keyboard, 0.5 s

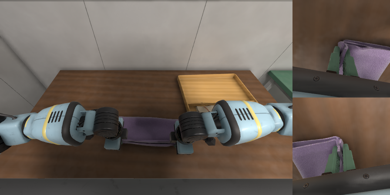R 133 539 195, 0 99 12, -2 12 -99, 9. L -114 538 209, 1 99 12, 4 -12 99, 9. Base. Head 0 50. Camera 559, 0 77 64, 100 0 0

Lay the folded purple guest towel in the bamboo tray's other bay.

R> d1 r72 w32 i9 q1 x4 L> r72 w21 i9 q2 x4
